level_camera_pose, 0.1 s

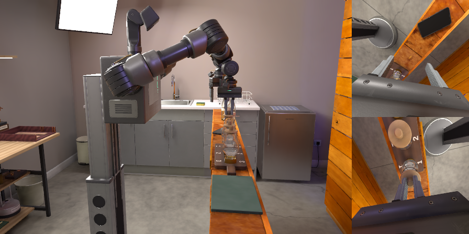R 251 243 1325, 0 100 0, -99 0 14, 15. L 238 209 1530, 0 100 0, 96 0 29, 84. Base. Camera 1431, 0 19 98, 100 1 0
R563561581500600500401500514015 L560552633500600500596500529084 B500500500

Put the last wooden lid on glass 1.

R563565581500600500401500514000 L560552632
